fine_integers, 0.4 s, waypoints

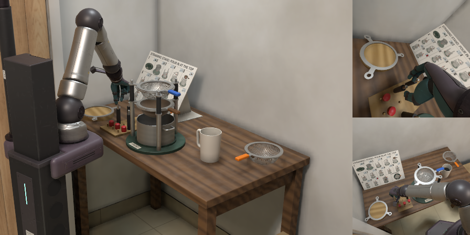R 573 230 131, 0 0 -100, 91 41 0, 35, tips 15 22 124, 23 71 126, 6 72 125, -10 40 66, -22 40 59. Base. Camera -1103 -1334 937, 75 55 -36, 59 -81 1
57339,22988,13127,-17076,-26337,14,3460,1452,2176,12397,2343,7110,12552,606,7162,12477,-984,4016,6599,-2164,3952,5898,0,0,0

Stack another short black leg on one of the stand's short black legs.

57298,22953,12625,-17084,-26330,19,2674,1452,2576,12497,2343,6610,12552,606,6762,12577,-989,4015,6610,-2147,3953,5900,5,8,3
